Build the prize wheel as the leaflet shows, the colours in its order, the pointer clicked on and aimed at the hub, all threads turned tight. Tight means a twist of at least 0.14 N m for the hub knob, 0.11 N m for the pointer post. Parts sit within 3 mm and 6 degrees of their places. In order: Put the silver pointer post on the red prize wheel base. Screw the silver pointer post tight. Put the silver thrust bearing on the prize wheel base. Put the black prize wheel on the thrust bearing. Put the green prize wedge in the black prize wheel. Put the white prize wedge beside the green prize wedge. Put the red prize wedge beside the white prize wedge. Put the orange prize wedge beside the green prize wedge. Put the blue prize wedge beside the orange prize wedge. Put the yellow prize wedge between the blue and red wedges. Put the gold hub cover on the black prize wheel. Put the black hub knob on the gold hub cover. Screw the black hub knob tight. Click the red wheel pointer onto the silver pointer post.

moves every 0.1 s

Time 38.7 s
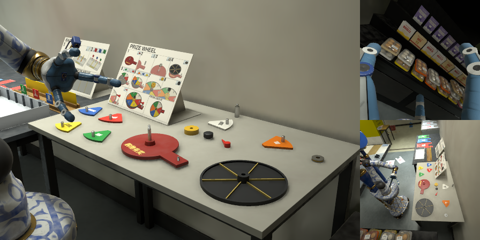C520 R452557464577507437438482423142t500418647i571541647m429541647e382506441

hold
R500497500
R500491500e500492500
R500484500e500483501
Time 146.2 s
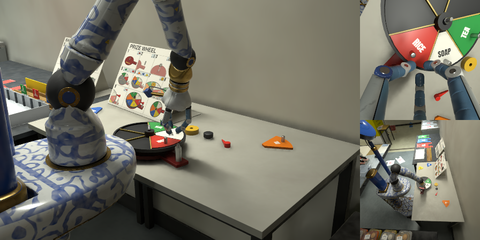C520 R495615552485596524560489579020t500482647i515508647m484509647e482492491

R558493514497527495500
R561499514498530494500
R560500514499533494500
R560500514500534493500
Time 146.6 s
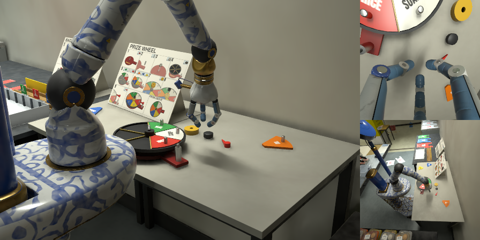C520 R521613558502597523587487547025t500479647i518510647m482510647e483495499

R561500515502535492500
R561500515504536492500
R561500515506536492500
R560500514507534491500
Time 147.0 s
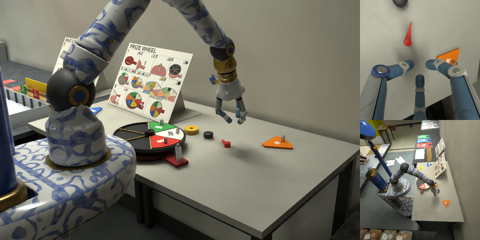C520 R548613565522595521598478496026t500479647i518510647m482510647e485502512

R561501514509533491500
R561504515510531491500
R559509515511528491500
R551519513510524492500
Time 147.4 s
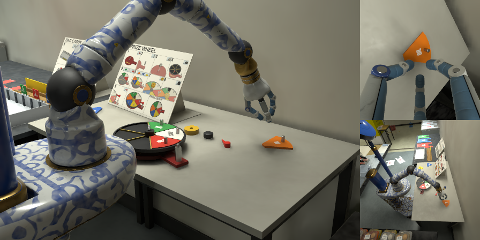C520 R574615572541589519582473450026t500479647i518510647m482510647e490516524

R542529511510520493500
R527529507507514494500
R512523503505508495500
R502513500
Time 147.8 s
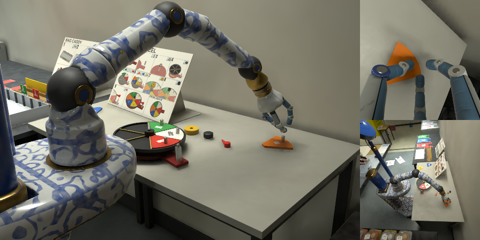C520 R587626575551584518567474431026t500479647i518510647m482510647e494530532

R500506499501501499500
hold
R500500500
R500501500
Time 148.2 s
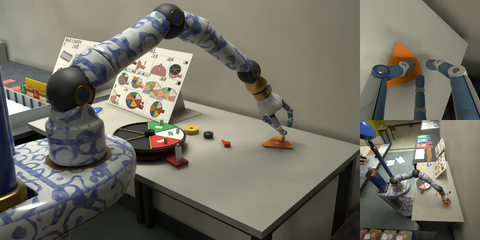C520 R587627575552584518566474430026t500479647i518510647m482510647e494531532

R500506501499501500500
R500512503
R500516503
R500517501
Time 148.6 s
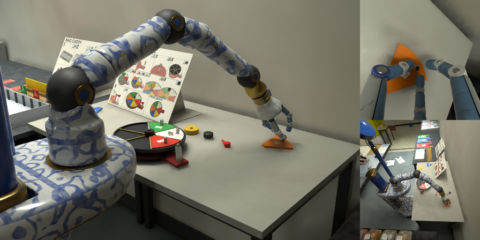C520 R587633576552584516566474429026t500479647i518510647m482510647e494535534

R499515500500500501500
R499511500
R500506500
hold
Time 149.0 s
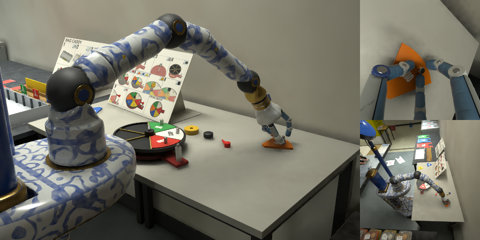C520 R587636576551584517566474429025t500480646i518510647m483511647e495538535

hold
Rt500504501i495497500m504497500
hold
Rt500504501i495497500m504497500
Rt500505500i494497499m505497500
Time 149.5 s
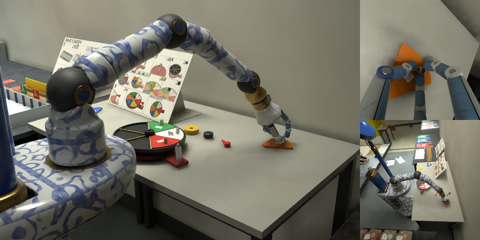C520 R587636576551584517566474429015t500486647i514508647m486508647e495538535

Rt500505500i497498499m505497500
Rt500505500i499499499m505497500
Rt500501499i496498498m503498498
Rt500504497i491495496m506496496
Rt500507495i486493493m510494493
Rt500506497i490495495m508495495
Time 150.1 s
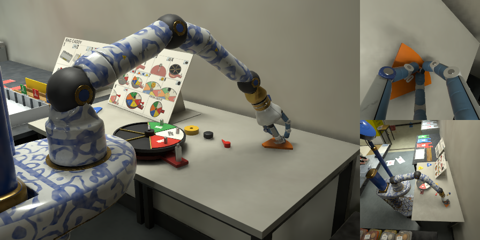C520 R587637576551584516566474429009t500489646i512506647m489506646e495538535

R500495500
R500487500m507496496
R497472500499496500500e499477489
R491457500499490501500e499462479
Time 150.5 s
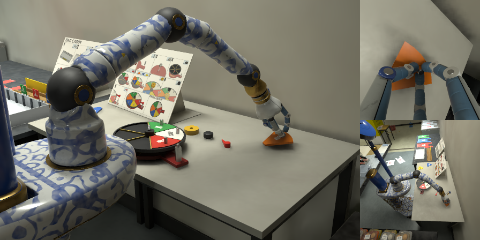C520 R586631576551585517567474431008t500488646i510506646m489506646e495533533

R480451500499485502500i493496497m509496495
R465455503499482503500t500507497m510495495
R453465505499480503500t500508496i492495496m511494494
R445475506498478503500i491495495
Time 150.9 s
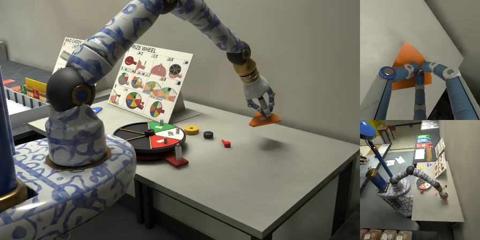C520 R569611577542586529585475454008t500489646i510506646m489506646e490513521

R442484506497476504500m511494494
R440491507497475504500
R439496507497474504500
R439498508497473504500
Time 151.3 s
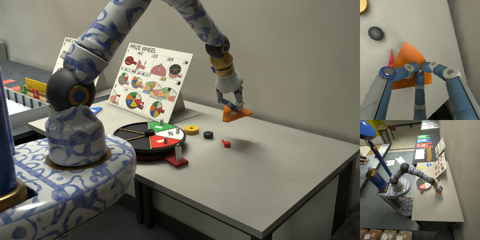C520 R543608580526589538597477490008t500489646i510506646m489506646e485501511

R438499508497472503500
R438500508496472503500
R438500508496472503500
R438500508496472502500
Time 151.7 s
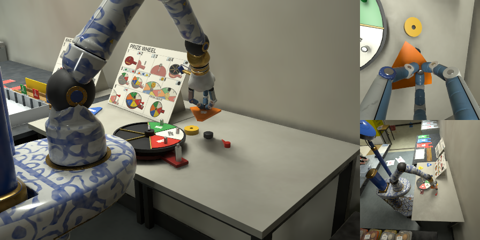C520 R519608583510591540594479525008t500489646i510506646m489506646e482497505

R439500508496473501500
R438500508496473501500
R437500509496474501500
R438499509497475501500
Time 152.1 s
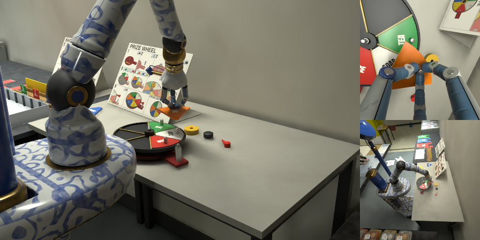C520 R493608585495593536577481561008t500489646i510506646m489506646e478494506

R437501508497476501500t500508496i492495496m511493493
R438504508497478500500
R443511508497480499500
R449522507497482500500
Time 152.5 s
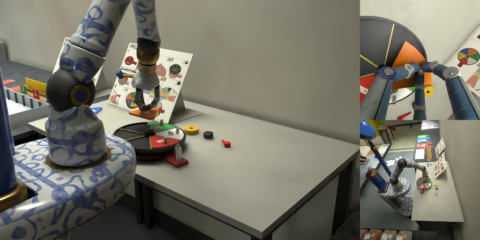C520 R463611588484595527550484585007t500489646i510506646m489506646e473494512

R464527505498486500500
R482524502499491500500
R494515500500495500500
R499506500
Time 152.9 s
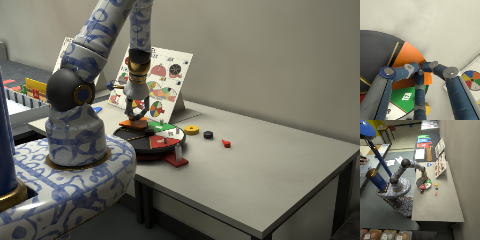C520 R456620589481595523539485591007t500489646i510506646m489506646e473500520

hold
hold
R502501497502498503500
R503502496503496506500
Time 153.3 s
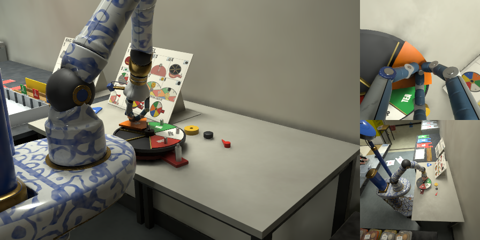C520 R456621588478594525538485591007t500489646i510506646m489506646e476500520

R504502496503496506500
R502502498502497504500
R501503498t499509496i493496497
R501504499500500501500
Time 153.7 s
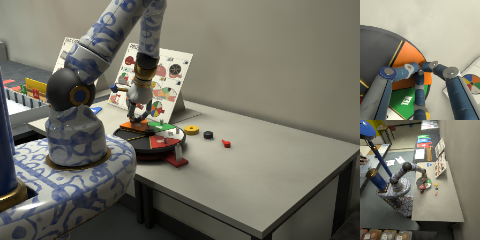C520 R457621588473593526535484592008t500489646i510506646m489506646e483504517

R501503498
R502501498499500500500
R502501498498500498500e499500501
R501501498497500498500e496499504
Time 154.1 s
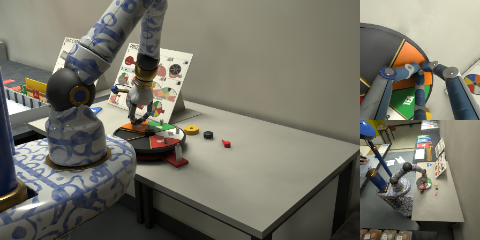C520 R458623587473593525535485592007t500489646i510506646m489506646e483504517

R500502499497500498500e493499506
R499502501497500498500e493500507
hold
R500500501500500499500
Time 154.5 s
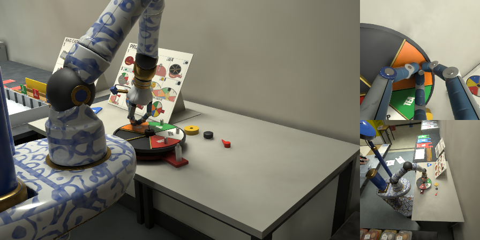C520 R457624587475595521535488593007t500489646i510506646m489506646e481504520

R500500500
hold
Rt499507496i494497497m509494495
R500499500t500502499i498499499m503498499
R500498500t500499500i501500500m499500500
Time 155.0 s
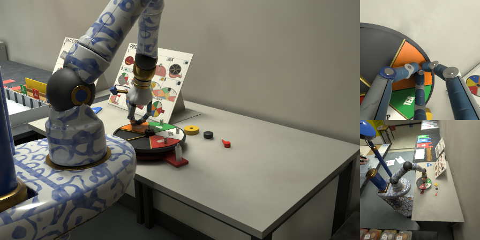C520 R457624587476595522535488593009t500489646i511506647m488506647e481504520

R500497500t500499500i501501500m499501500
R500496500t500498500i502501500m499501500
R499492501500499500500t500498500i502501500m498501500
R496487504501495498500t500494500i505503500m496503500
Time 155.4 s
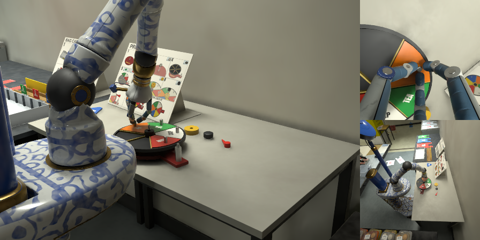C520 R457621587476595522533487593014t500486647i513507647m486508647e480503519

R486486517505484494500t500493500i506503500m495503500
R474489531509473490500
R469494537511467487500t500497500
R469498536511465485500i501501500
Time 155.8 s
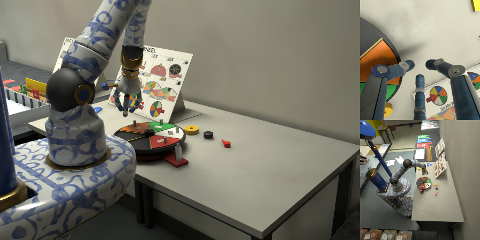C520 R446617600481595525491473596025t500480647i518510647m482510647e474503524

R471499534511464484500
R472500532510464484500
R474500530509464483500
R475500530509464483500
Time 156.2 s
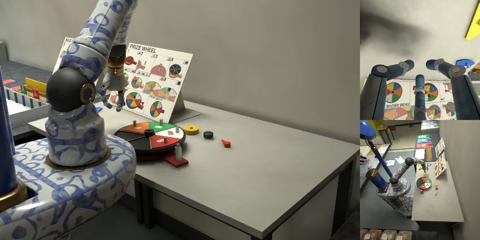C520 R435617614489594531436469571026t500479647i518511647m482510647e465507534

R475499529509464482500
R476500528508464481500
R476500527507465481500
R477500527506465481500
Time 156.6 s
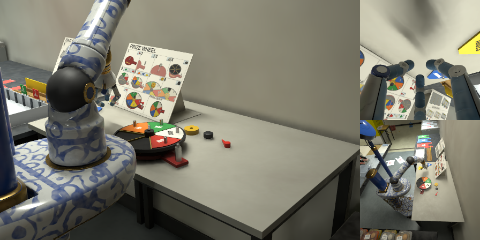C520 R424617626496593537404486524026t500479647i518511647m482510647e457512541

R478500527506466480500
R477500527506466480500
R476500527505466479500
R477500527504467479500e482522516
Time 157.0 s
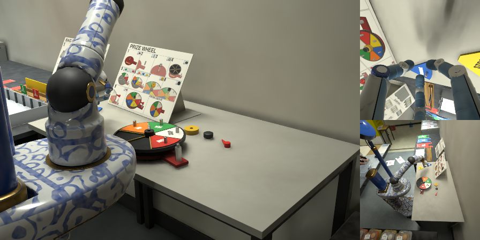C520 R414617638502590543405515473026t500479647i518511647m482510647e449520548

R476500528503467478500
R476500530503467478500
R474501531502468478500
R473504531502469478500
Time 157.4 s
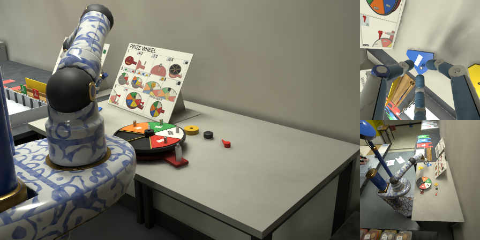C520 R403617651508587548438542434026t500479647i518511647m482510647e440532555

R473512531502470478500
R476520528501472479500
R485522519501479484500
R494519509501487490500
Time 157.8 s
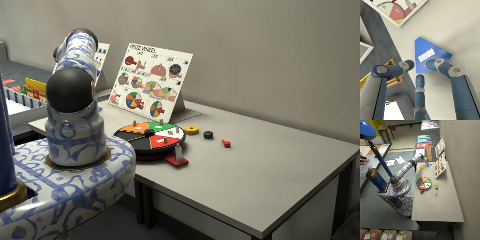C520 R394625660512584553478554419026t500479647i518511647m482510647e426549559

R499510503501494495500
R500504501
R500500500
hold
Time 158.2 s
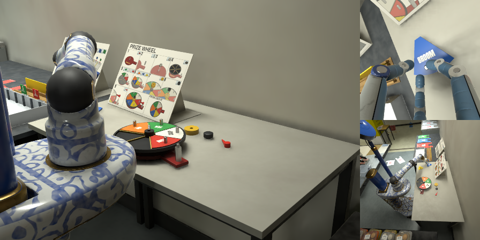C520 R394627661513583554482555419026t500479647i518511647m482510647e424552559

R500501500
R500506500500500501500
R500511499499500502500
R500515499
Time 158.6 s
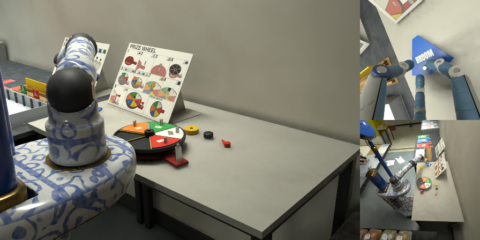C520 R394630661511584553481554418026t500479647i518511647m482510647e425553559

R500516499
R499513500
R500510500
hold
